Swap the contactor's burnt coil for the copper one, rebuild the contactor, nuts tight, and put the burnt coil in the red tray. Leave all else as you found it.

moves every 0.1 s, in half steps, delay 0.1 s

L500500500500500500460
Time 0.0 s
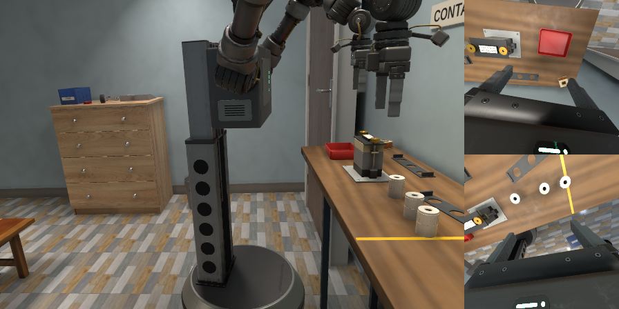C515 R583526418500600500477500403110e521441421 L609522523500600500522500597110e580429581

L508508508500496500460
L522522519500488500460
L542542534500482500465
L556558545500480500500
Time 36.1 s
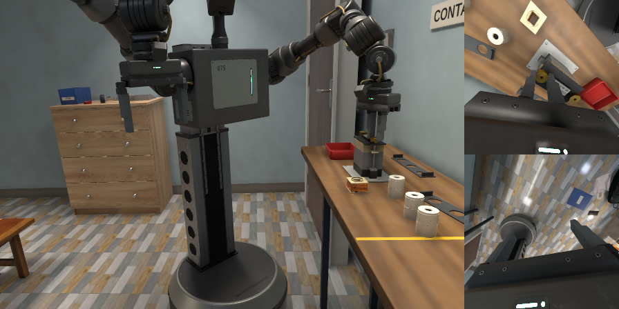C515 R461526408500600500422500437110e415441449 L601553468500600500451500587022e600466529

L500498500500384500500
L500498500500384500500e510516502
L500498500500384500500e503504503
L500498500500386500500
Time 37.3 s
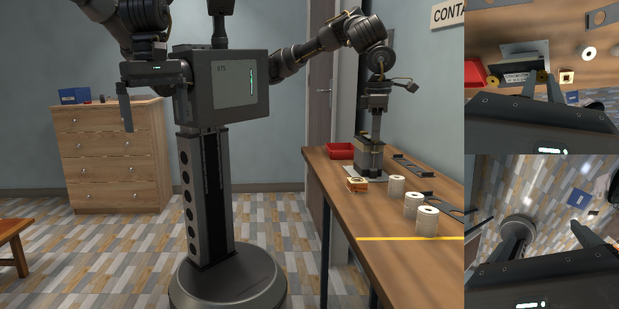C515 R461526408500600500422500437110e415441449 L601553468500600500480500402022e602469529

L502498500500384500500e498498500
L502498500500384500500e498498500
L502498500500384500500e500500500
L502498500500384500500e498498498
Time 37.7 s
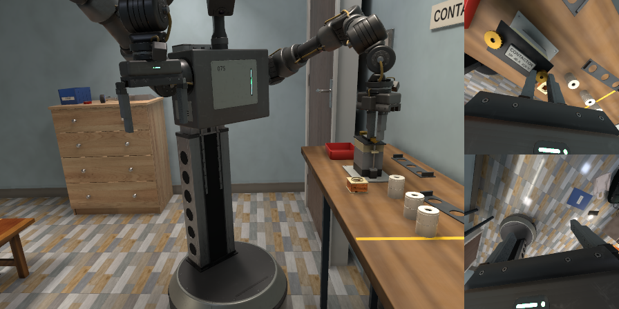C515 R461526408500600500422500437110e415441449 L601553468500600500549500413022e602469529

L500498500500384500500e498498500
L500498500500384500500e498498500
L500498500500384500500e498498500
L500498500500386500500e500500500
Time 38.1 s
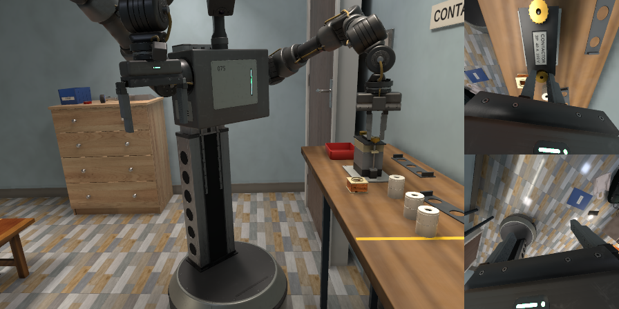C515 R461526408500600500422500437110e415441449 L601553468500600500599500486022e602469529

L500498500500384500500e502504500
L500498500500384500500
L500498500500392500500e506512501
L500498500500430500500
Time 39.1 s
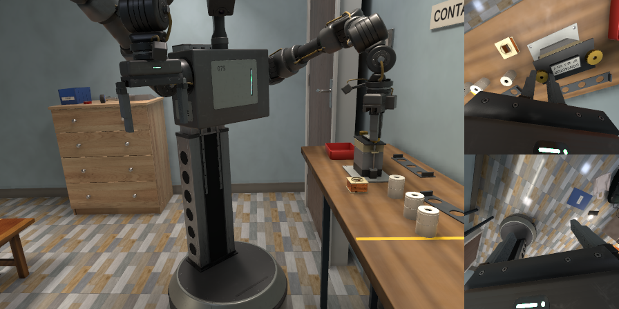C515 R461526408500600500422500437110e415441449 L601553468500600500564500577022e603471528

hold
L500500502
L500502502500524500500
L500500502500568500500e495482505
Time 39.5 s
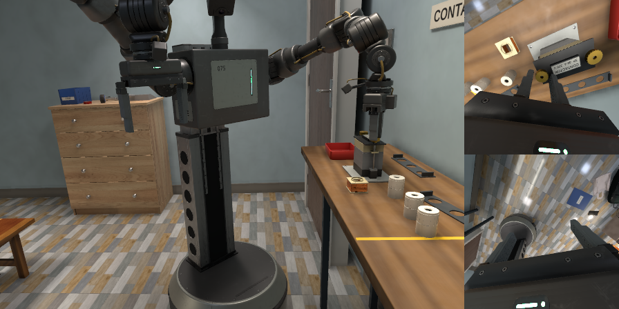C515 R461526408500600500422500437110e415441449 L601553468500600500565500576032e603471528

L500500500500600500500
L500500502500614500500
L500500500500616500500e485474501
L502500500500616500500
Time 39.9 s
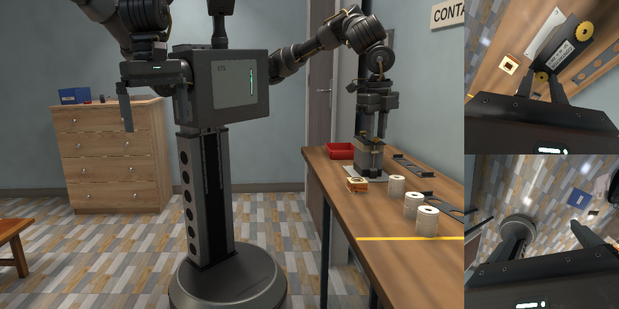C515 R461526408500600500422500437110e415441449 L601553468500600500596500528032e601468529

L500498500500614500500e490484500
L500500502500614500500
L500500500500616500500e498496500
L500500500500616500500e500502498
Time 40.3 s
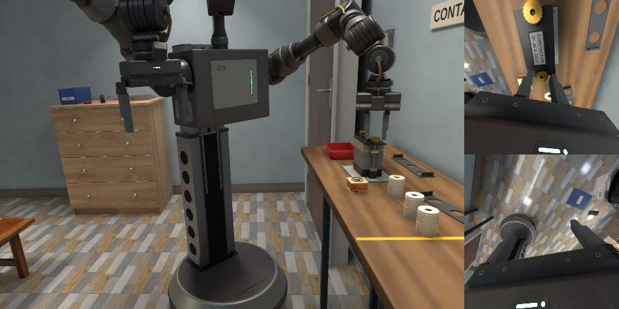C515 R461526408500600500422500437110e415441449 L601553468500600500586500450032e599464529

L500500500500616500500e502506498
L500500500500616500500e500502500
L500498500500614498500e498498500
L500498502500616498500e498498500
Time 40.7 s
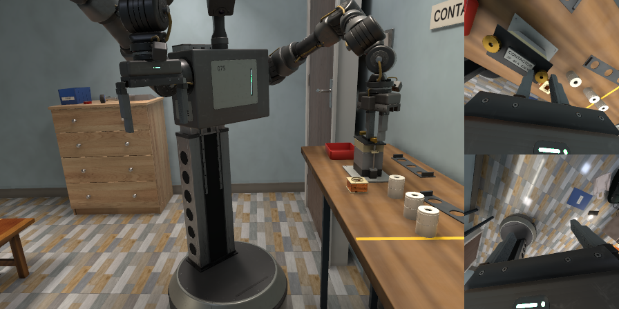C515 R461526408500600500422500437110e415441449 L601553468500600500513500401032e599464529

L500500502500616500500e500500500
L500500500500614500500e500500500
L502500500500616500500e500500500
L500500500500616500500e502502500
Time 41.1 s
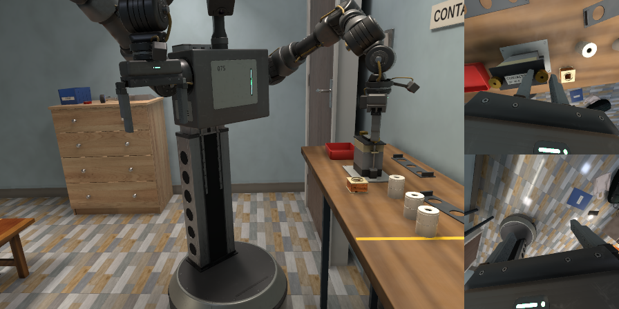C515 R461526408500600500422500437110e415441449 L601553468500600500446500416032e599464529

L500500500500616500500
L500500500500614500500e498498500
L500500500500616500500e502502500
L500500502500614500500e504504501
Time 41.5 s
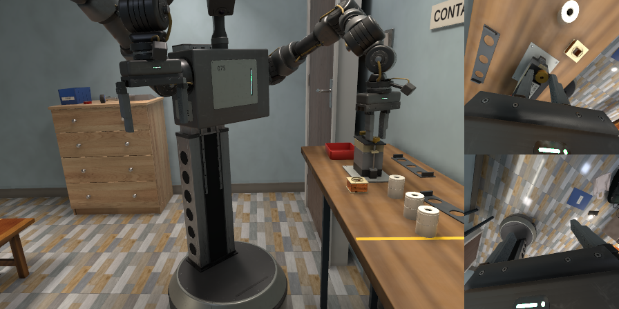C515 R461526408500600500422500437110e415441449 L601553468500600500402500482032e599463529

L500500500500616500500e500500500
L500500500500616500500e500500500
L500498500500616500500e502502500
L500500500500616500500
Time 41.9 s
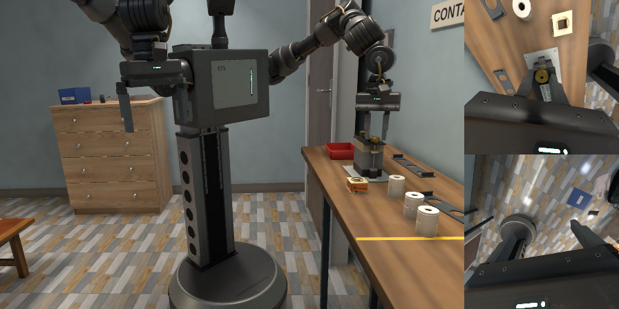C515 R461526408500600500422500437110e415441449 L601553468500600500419500559032e599464529

L500500500500592500500e498498500
L500500500500548500500
L500500502500514500500
hold
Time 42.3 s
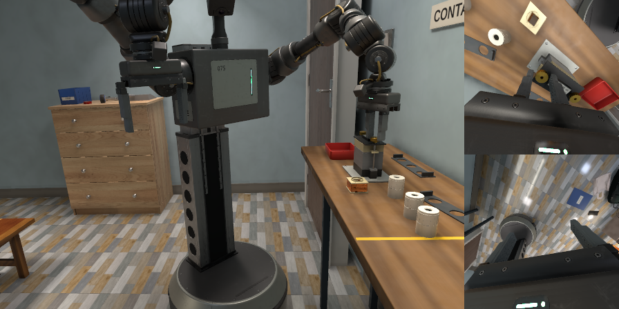C515 R461526408500600500422500437110e415441449 L601553468500600500468500595032e599464529

L500498500500500500468
hold
L500500500
hold
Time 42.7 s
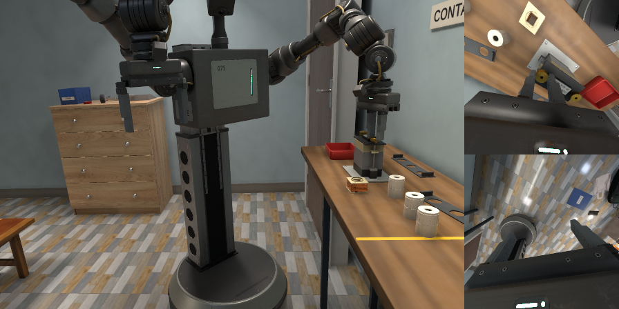C515 R461526408500600500422500437110e415441449 L601553468500600500469500595024e599464529

L500500500500474500500
L500500500500432500500
L500500500500398500500
L500500500500388500500
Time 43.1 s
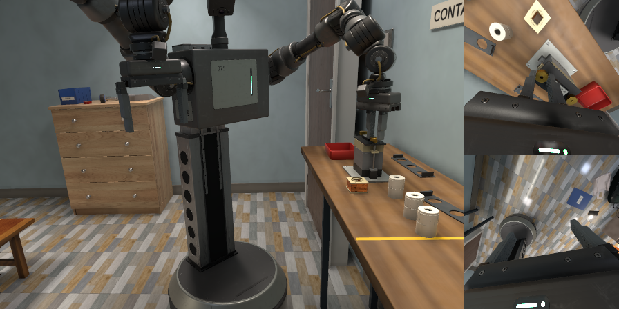C515 R461526408500600500422500437110e415441449 L601553468500600500450500586023e600465529

L500500500500386500500
L500500500500384502500e508512502
L500500500498382502500e506504501
L500500500500384500500e502500502
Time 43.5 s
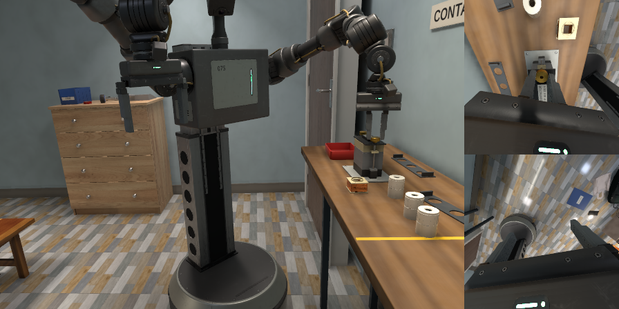C515 R461526408500600500422500437110e415441449 L601553468500600500403500524023e602469529

L500500500500384500500e500500500
L500500500500384500500e500500500
L500500500500384500500e502504500
L500500500500386500500e500500500
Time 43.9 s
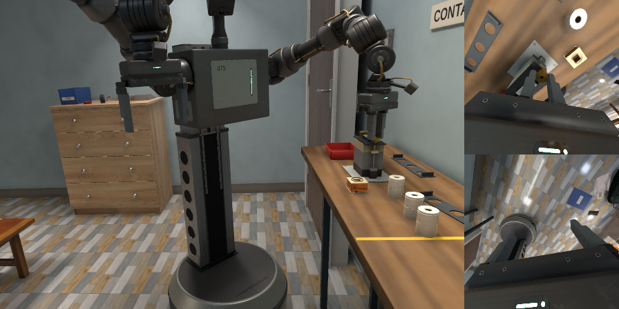C515 R461526408500600500422500437110e415441449 L601553468500600500416500446023e602469529

L500500500500384500500e500498502
L502500500500384500500e500500500
L502500500500384500500e500498502
L502500500500384500500e500498502
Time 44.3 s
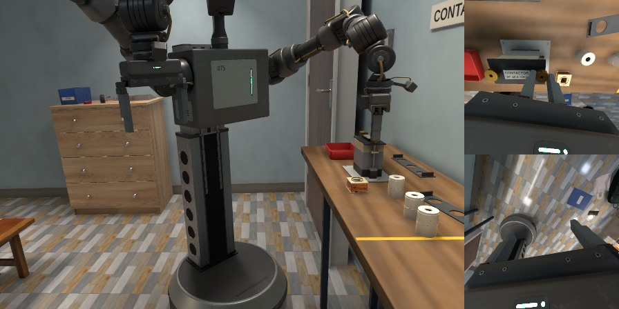C515 R461526408500600500422500437110e415441449 L601553468500600500492500400023e602469529

L502500500500384500500e500500500
L502500500500384500500e500500500
L502500500500386500500e502502500
L502498500500384500500e502502500
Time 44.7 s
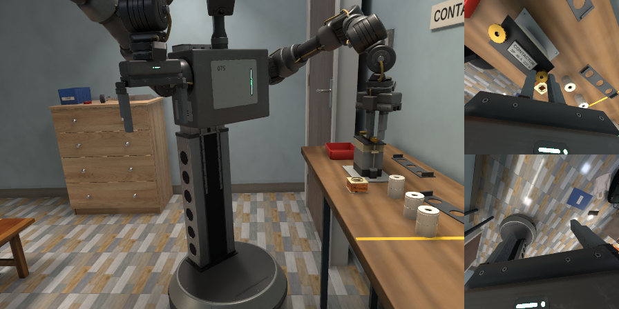C515 R461526408500600500422500437110e415441449 L601553468500600500559500419023e602469529

L500498500500384500500e500496502
L500498500500384500500e500498502
L500496500500384500500e500498502
L500496500500384500500e500500500
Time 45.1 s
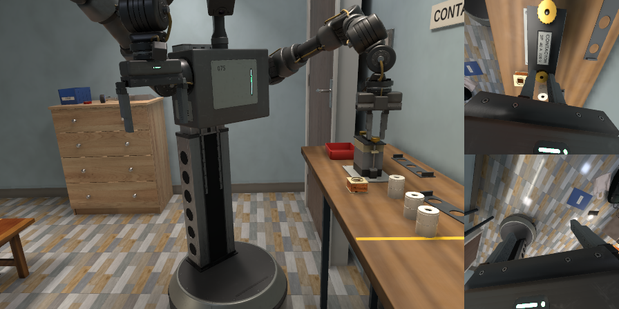C515 R461526408500600500422500437110e415441449 L601553468500600500599500487023e602469529

L500496502500384500500e502500500
L500498502500384500500
L502498500500410500500
L500500500500452500500
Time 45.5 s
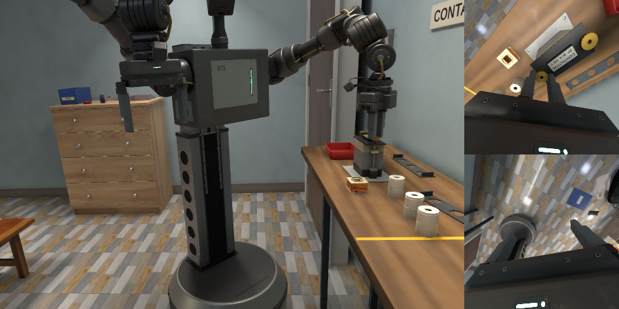C515 R461526408500600500422500437110e415441449 L601552468500600500572500570023e603471529

L500500500
L500500502500498500500
hold
hold
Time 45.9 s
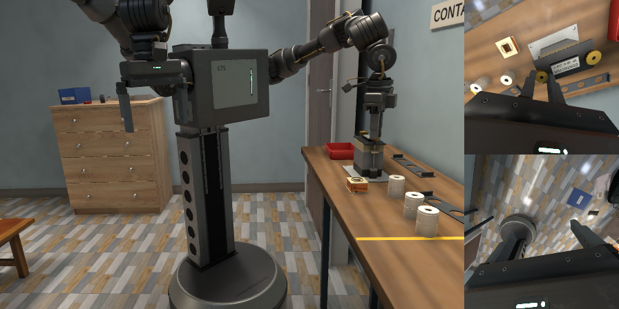C515 R461526408500600500422500437110e415441449 L601552468500600500562500578023e603471529

L500486500500516500500
L503474507500532500500
L511474541500540500500e523464542
L523484583500542500500
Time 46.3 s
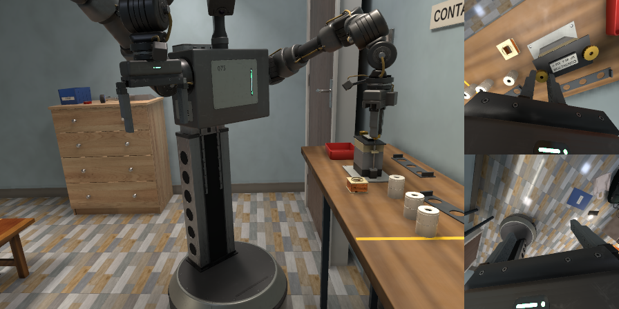C515 R462526408500600500422500437110e415441449 L602549468500600500570500571023e603469529

L532492605500542500500
L535494610500540502500
L533496610502540500500
L530496605502540500500e546482596
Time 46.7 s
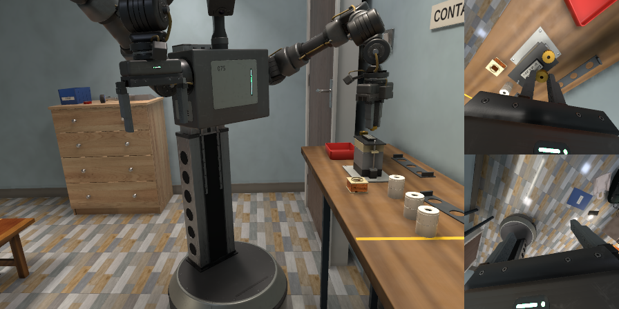C515 R462525408500600500422500437110e415441449 L608547490500600499589500545023e619463552

L528498605502540500500
L530498607502540500500
L531502607500540500500
L532508605500540500500
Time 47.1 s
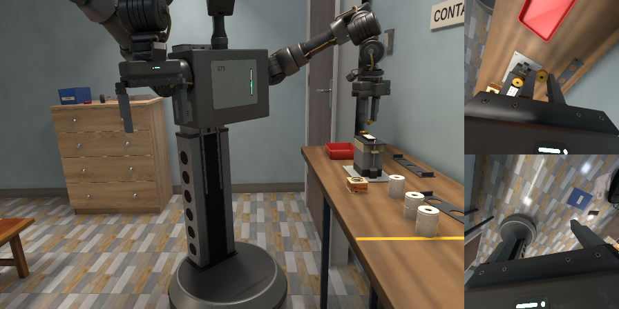C515 R461526408500600500422500437110e415441449 L613547509500600500598500521023e625461567

L532520605502542500500e527512598
L529530601502542500500e522518593
L526544594500540500500
L526560586500540500500
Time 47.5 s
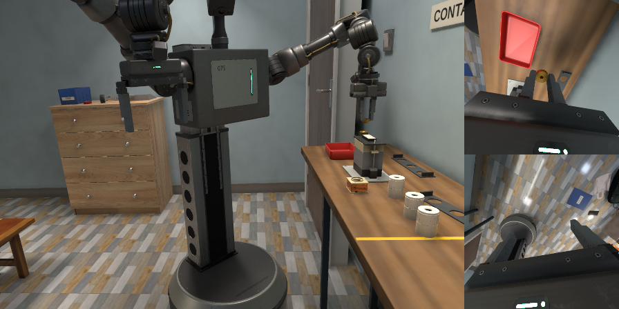C515 R461526408500600500422500437110e415441449 L621552532500600500599500488023e632466592

L523576573500540500500
L516590555502540498500
L510600537500540498500e515554514
L505598522500540500500e516560503
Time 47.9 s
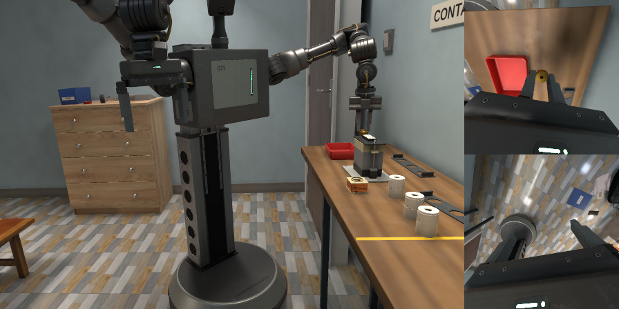C515 R462525408500600500422500437110e415441449 L625566545500600500593500464023e635475601

L504574511500542500500e514558503
L501544504500538500500
L500518500498524500500
L498504498498510500500
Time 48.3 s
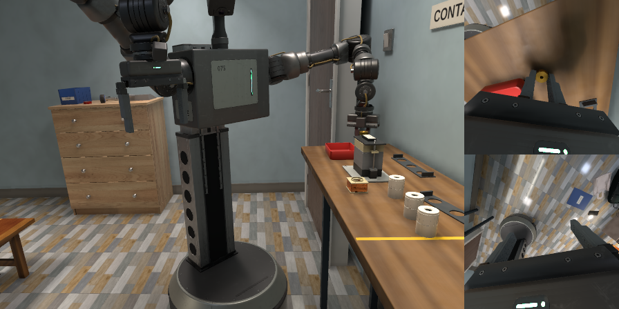C515 R462526408500600500422500437110e415441449 L626581548500600500579501439023e638485601

hold
L500502500
hold
L500502500500498500515
hold
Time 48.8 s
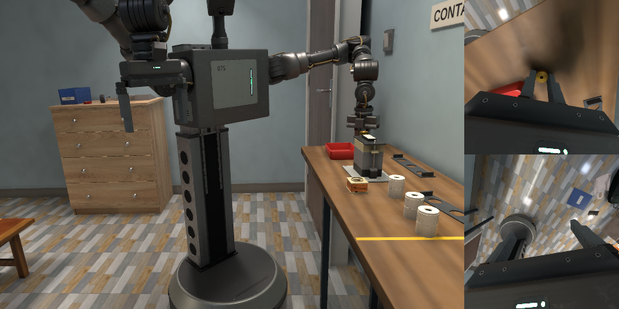C515 R461526408500600500422500437110e415441449 L625581548500600500576500435023e638486601

hold
hold
L500484500500508500500
L500460500500524500500
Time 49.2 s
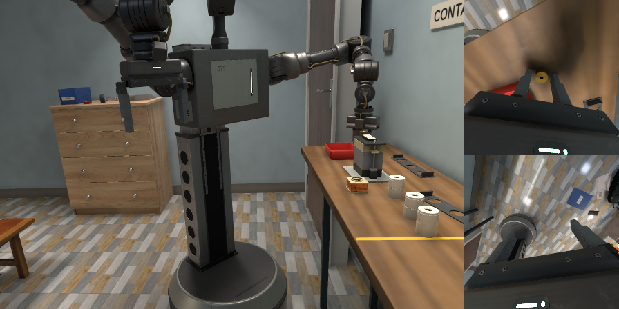C515 R462526408500600500422500437110e415441449 L625582548500600500577500436038e638486601

L494432489500536500500
L487412468500540500500
L478410444500542500500e484434453
L470420424500542500500
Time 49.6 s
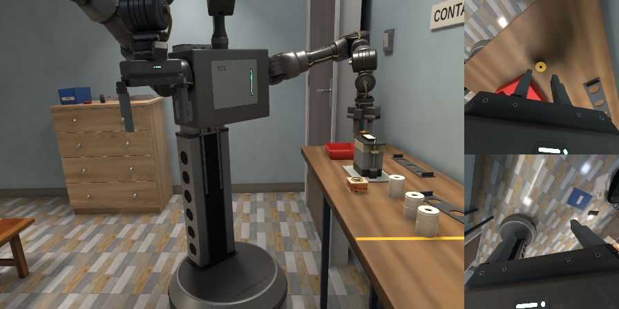C515 R462525408500600500422500437110e415441449 L624570545500600499561500421038e637479601

L465434408502540500500
L461448401502540500500
L459460399500540500500
L457466396498542500500
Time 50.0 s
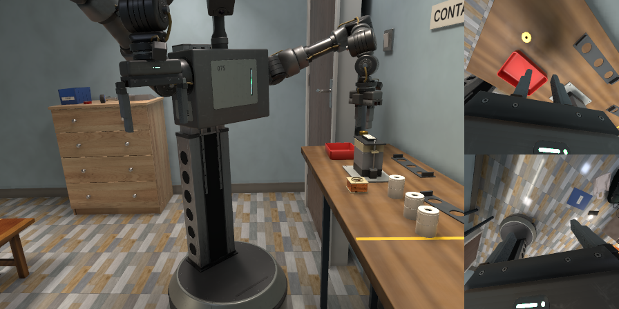C515 R461526408500600500422500437110e415441449 L617556528500600500536500407038e632468584

L458470394500540500500e459470401
L458474394500540500500e451472399
L459482397500540500500
L464496406498542500500
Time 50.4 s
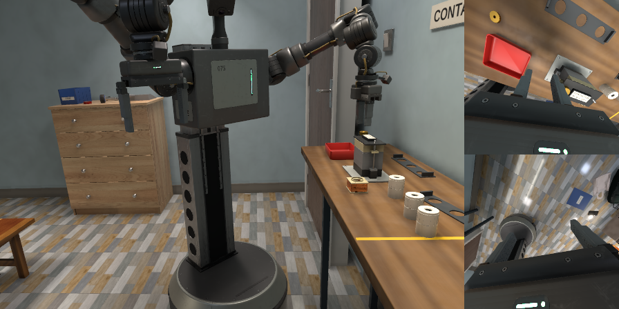C515 R461526408500600500422500437110e415441449 L608549504500600501504501400038e621461558

L474514431498540500500
L489528467498540500500
L497528493500556500500
L502516502500584500500e494492499
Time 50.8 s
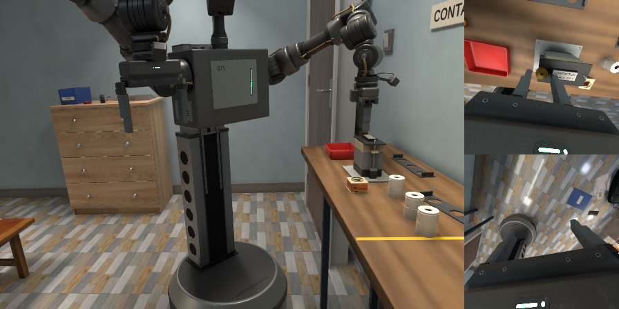C515 R461526408500600500422500437110e415441449 L603551492500600500479500402038e617462549

L500504502500608502500e489480502
L498498500500616502500
L500498500498594500500
L502500500498550500500
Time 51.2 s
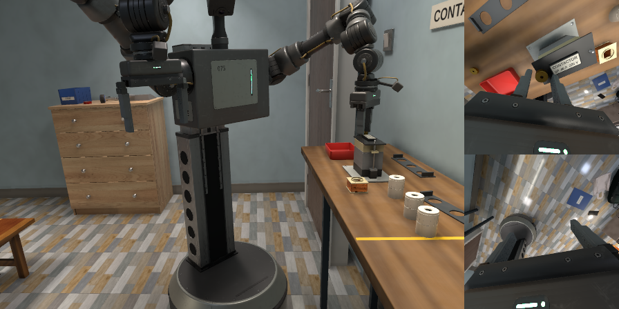C515 R461526408500600500422500437110e415441449 L603553492500600500417500445038e615459549

hold
hold
L500500502500500500462
hold
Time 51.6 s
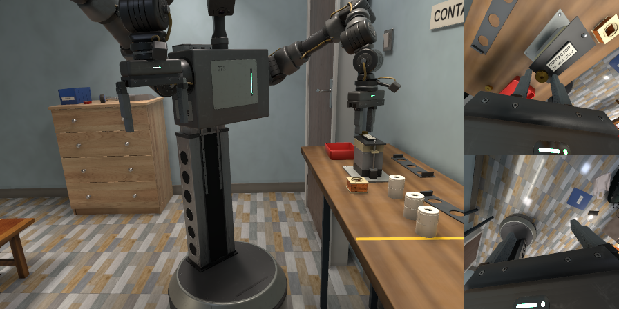C515 R462526408500600500422500437110e415441449 L603553492500600500410500456038e615459549

hold
hold
hold
hold
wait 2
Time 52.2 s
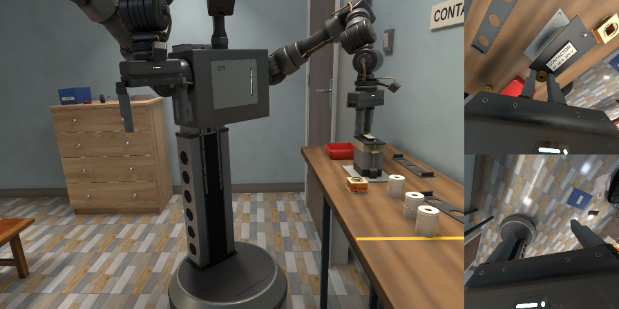C515 R461526408500600500422500437110e415441449 L603553492500600500410500456023e615459549

L500500500500454500500
L500500500500406500500
L500500500500382500500e508514500
L500500500500384500500
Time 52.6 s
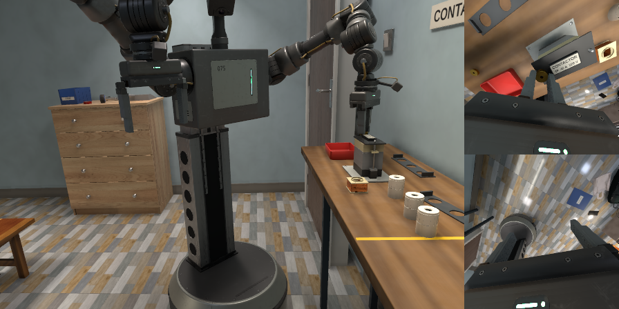C515 R461526408500600500422500437110e415441449 L603553492500600500444500417023e616462549

L500500500500384500500
L500500500500382500500
L500500500500382500500
L500500500500382500500e500500500
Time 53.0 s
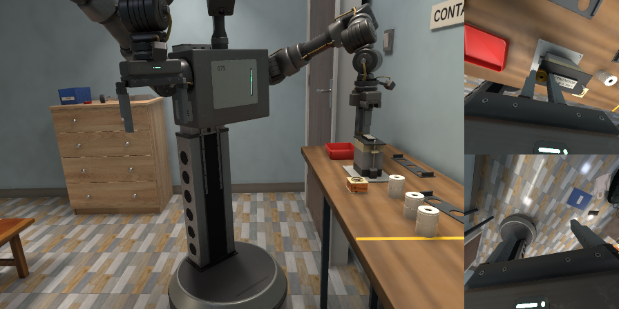C515 R462526408500600500422500437110e415441449 L603553492500600500512500401023e618465549

L500500500500382502500
L500500500500380500500e500498502
L500500500500382500500e498494502
L500500502500382500500
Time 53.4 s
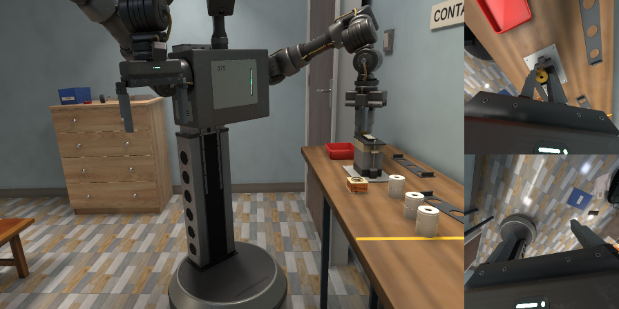C515 R462526408500600500422500437110e415441449 L603553492500600500587500450023e618465549

L500500502500382500500e500498500
L500500502500382500500e498496500
L500500502500382500500
L500500502500390500500
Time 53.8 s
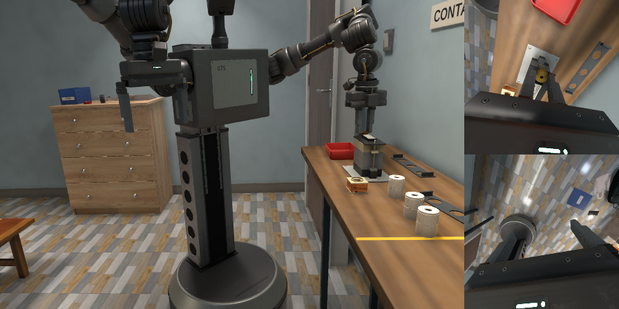C515 R461526408500600500422500437110e415441449 L603553492500600500598500520023e618465549

L500500502500428502500e504508501
L500500502500470502500
L500500500500494500500
hold
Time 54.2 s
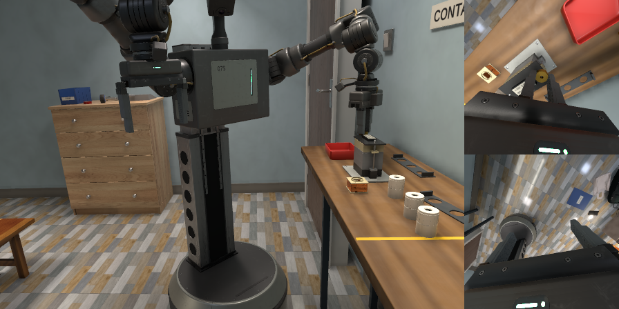C515 R461526408500600500422500437110e415441449 L603553492500600500581500559023e619466549

hold
L500500502500500500510
hold
hold
hold
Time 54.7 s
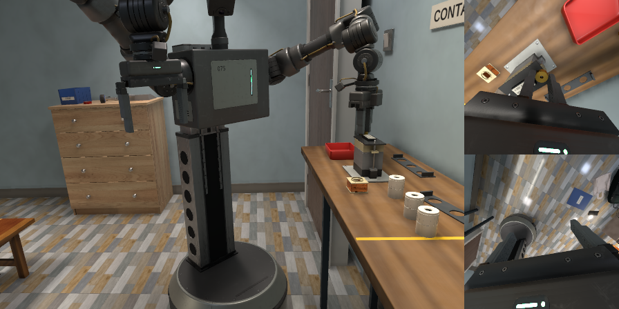C515 R461526408500600500422500437110e415441449 L603553492500600500581500559033e619466550

L500498500
hold
L500500498500524500500
L500500500500568500500
L500500500500600500500
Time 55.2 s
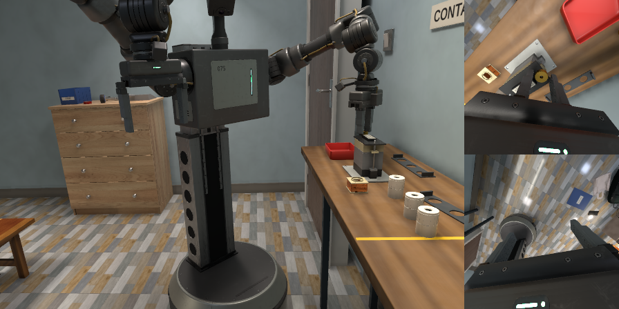C515 R461526408500600500422500437110e415441449 L603553492500600500584500555033e619466549

L500500502500614500500e490480500
L500500500500616500500
L500498500500616500500
L500500500500616500500e488480499
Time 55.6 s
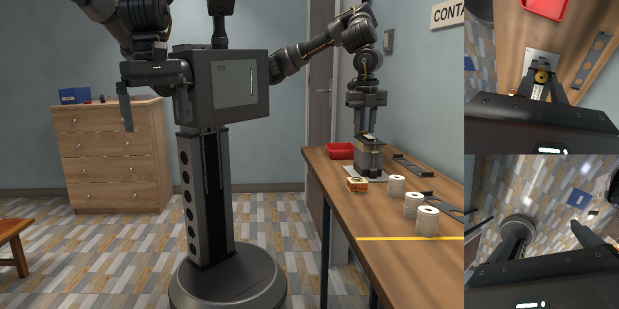C515 R461526408500600500422500437110e415441449 L603553492500600500599500483033e617463549

L500500500500616500500
L500500502500616500500
L500498502500616500500e486478499
L500500500500616500500e494490501
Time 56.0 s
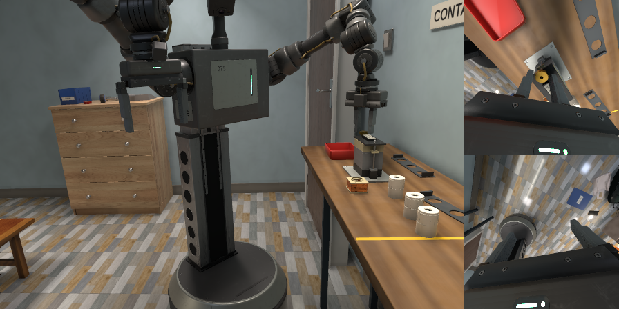C515 R461526408500600500422500437110e415441449 L603553492500600500555500417033e615460549

L500500500498614500500
L500500500498616500500e502502500
L502498500500616500500e502502500
L500500500500616500500
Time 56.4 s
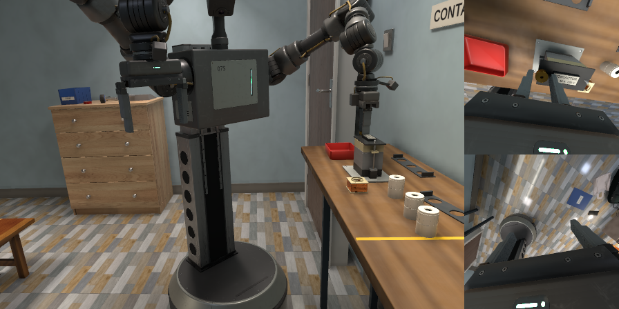C515 R461526408500600500422500437110e415441449 L603553492500600500468500405033e614458549

L500500500500616500500e502502500
L500500500500616500500
L500500500500614500500e500498500
L500500500500616500500e500500500
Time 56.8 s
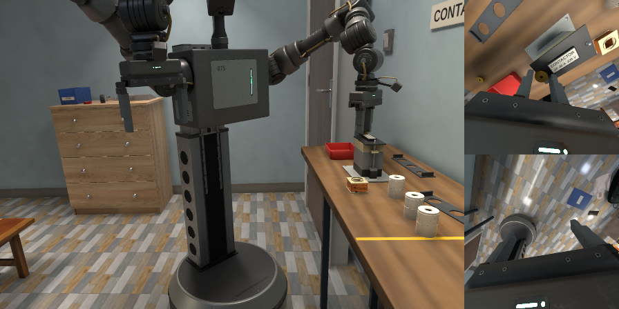C515 R461526408500600500422500437110e415441449 L603553492500600500414500449033e614458549

L500498500500616500500
L500500500500614500500e503504503
L500500500498616500500
L500500502500616500500e503504503
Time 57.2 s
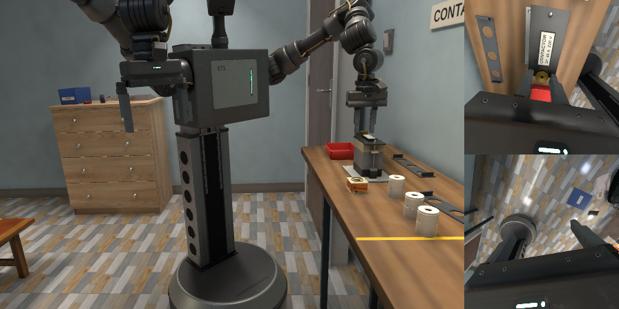C515 R461526408500600500422500437110e415441449 L603553492500600500404500528033e613458549

L502498502500616500500
L500500500500614500500
L500500500500616500500e502502500
L498500500500616500500
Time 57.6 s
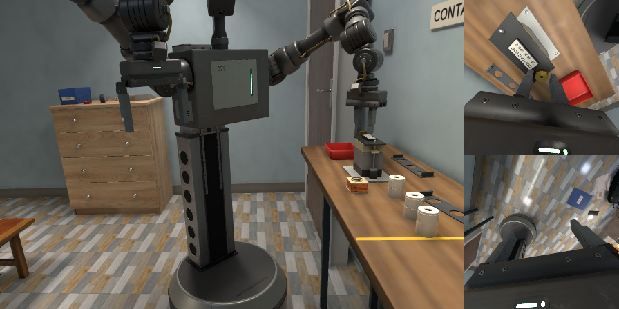C515 R461526408500600500422500437110e415441449 L603553492500600500463500593033e613457549

L500500500500614500500
L502500500500590500500
L500500500500548500500
L500500500500516500500
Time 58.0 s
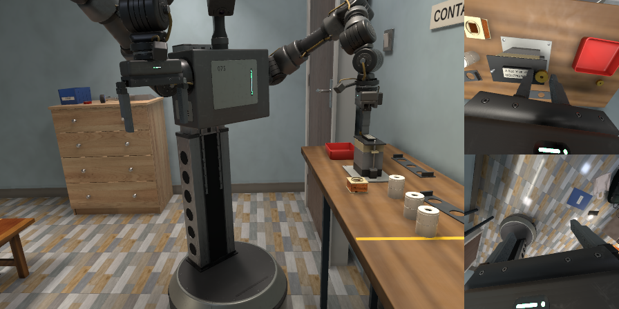C515 R462526408500600500422500437110e415441449 L603553492500600500527500596033e612456549

hold
L500500500500500500467
hold
hold
